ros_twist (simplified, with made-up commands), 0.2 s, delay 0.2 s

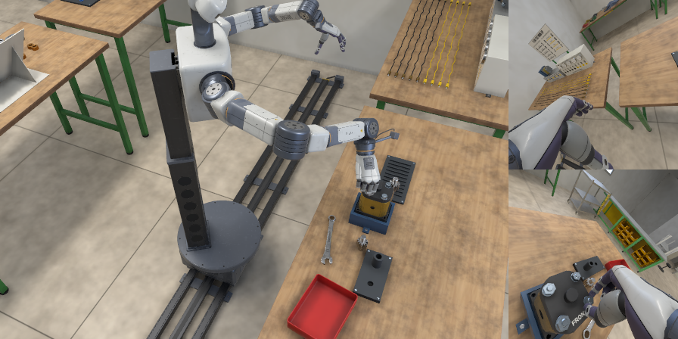R 534 -497 179, 0 0 -100, -7 -100 0, 4, tips 16 33 124, 16 60 126, 6 43 71, -10 40 62, -21 39 57. L 590 205 297, 0 0 -100, -100 0 0, 96, tips 15 12 123, 21 -106 124, 4 -106 125, -13 -107 122, -28 -104 102. Base. Camera 10 -1438 1372, 9 68 -73, 99 -17 -3

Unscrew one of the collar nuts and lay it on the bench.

right_twist: {linear: {x: 0.000, y: 0.002, z: -0.001}, angular: {x: 0.01, y: -0.01, z: 1.96}}
right_gripper: {position: 0.000}
right_thumb: {thumb_x: 0.000, thumb_y: 0.000, thumb_z: 0.000}
right_index: {index_x: 0.000, index_y: 0.000, index_z: 0.000}
right_middle: {middle_x: 0.000, middle_y: 0.000, middle_z: -0.005}
right_ring: {ring_x: 0.001, ring_y: -0.001, ring_z: -0.010}
right_little: {little_x: -0.001, little_y: 0.000, little_z: -0.006}
left_twist: {linear: {x: 0.000, y: 0.000, z: 0.000}, angular: {x: 0.00, y: 0.00, z: 0.00}}
left_gripper: {position: 0.096}
left_thumb: {thumb_x: 0.000, thumb_y: 0.000, thumb_z: 0.000}
left_index: {index_x: 0.000, index_y: 0.000, index_z: 0.000}
left_middle: {middle_x: 0.000, middle_y: 0.000, middle_z: 0.000}
left_ring: {ring_x: 0.000, ring_y: 0.000, ring_z: 0.000}
left_little: {little_x: 0.000, little_y: 0.000, little_z: 0.000}
cmd_vel: {linear: {x: 0.000, y: 0.000}, angular: {z: 0.00}}
